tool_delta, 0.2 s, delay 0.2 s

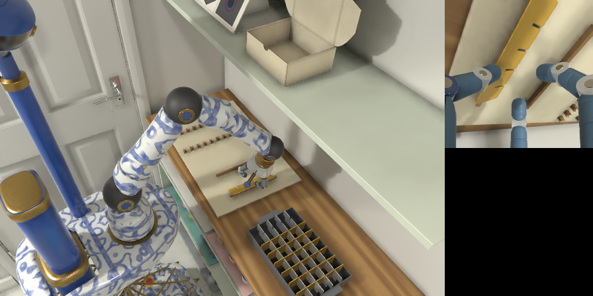R 98 1052 878, -16 92 34, -43 -38 82, 43, tips 0 -30 147, 26 15 147, -25 15 147. Base. Camera 1126, -1 72 70, 100 1 0

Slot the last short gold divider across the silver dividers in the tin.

R501497508500500499501t500500500i500500500m500500500 B500500500
